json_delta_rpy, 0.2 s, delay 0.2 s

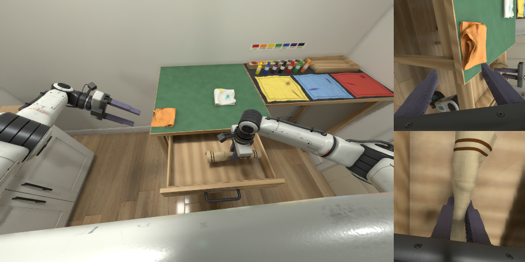R 388 -200 746, 0 0 -100, 100 -2 0, 19. L 587 251 846, -2 -80 -61, -1 -61 80, 85. Base. Head -6 54. Camera 142 -7 1322, 58 -6 -81, -10 -100 0

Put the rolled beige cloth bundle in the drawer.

{"right": {"position": {"x": 3.9, "y": 0.3, "z": -7.7}, "grip": 0.12}}
